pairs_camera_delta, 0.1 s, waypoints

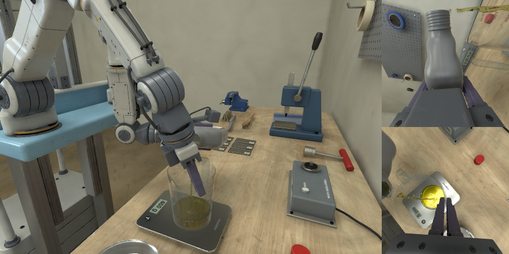R 19 139 495, 29 83 47, 35 37 -86, 5. L 51 29 654, 99 7 -7, -7 100 5, 57. Camera 438, -1 -94 -33

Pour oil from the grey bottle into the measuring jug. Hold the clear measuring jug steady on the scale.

R: position x=+0 y=+0 z=+0 rotation rx=+0.4 ry=-0.1 rz=+0.1 grip=+1 | L: position x=-2 y=-3 z=-7 rotation rx=-7.5 ry=-0.6 rz=+2.1 grip=-10
